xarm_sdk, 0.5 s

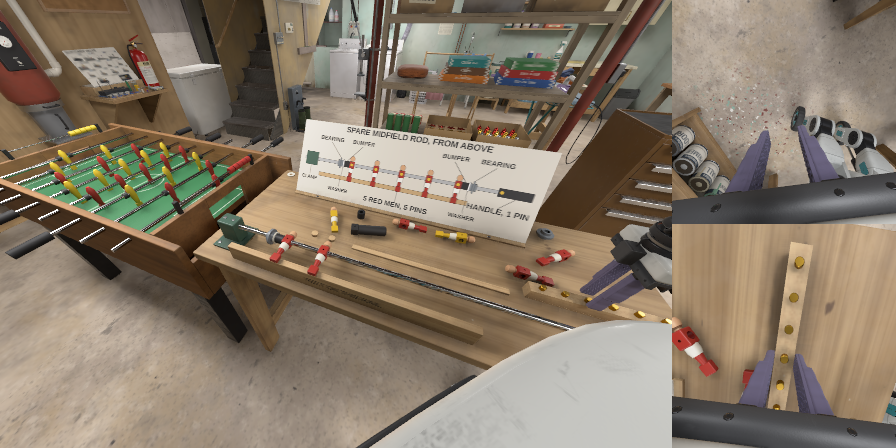R 142 -678 889, 0 0 -100, -68 73 0, 30. L 239 418 965, -12 -5 -99, 47 -88 -1, 42. Base. Head -25 42. Camera 146 -35 1353, 67 -31 -67, -42 -91 0
right.set_servo_cartesian([142.1, -678.3, 889.2, -179.8, 0.0, -136.9])
right.set_gripper_position(196)
left.set_servo_cartesian([239.1, 418.0, 965.1, -179.5, 7.6, 27.8])
left.set_gripper_position(278)
base.move(0.0, 0.0, 0.0)
head.move(-24.9, 41.9)

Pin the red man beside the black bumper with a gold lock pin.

right.set_servo_cartesian([141.6, -678.3, 884.7, -179.7, 0.0, -136.9])
right.set_gripper_position(0)
left.set_servo_cartesian([239.1, 418.1, 965.1, -179.5, 7.6, 27.8])
base.move(-0.1, 0.0, 0.0)
